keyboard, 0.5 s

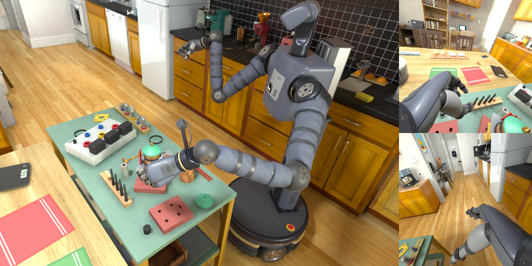R -69 507 1514, -69 68 -25, -35 0 94, 96, tips 15 -12 123, 21 106 124, 4 106 125, -13 107 122, -28 104 102. L -137 592 631, -50 68 54, 74 1 68, 13, tips 15 -27 124, 16 -66 125, 6 -43 74, -10 -40 66, -22 -39 60. Base. Camera 1547, 3 57 82, 100 -6 0

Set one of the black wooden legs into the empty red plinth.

L> a13 f34 s27 k1 l1
